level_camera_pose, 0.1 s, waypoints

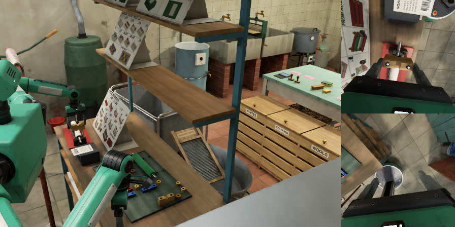R -159 771 811, 0 100 0, 5 0 -100, 110. L -575 936 1771, 0 100 -1, -91 -1 -42, 79. Base. Camera 1957, 0 44 90, 100 0 0
R460693453500600500505500400110 L356734693500600499409499458079 B500500500

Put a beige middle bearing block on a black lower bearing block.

L356749692500600499409499458069
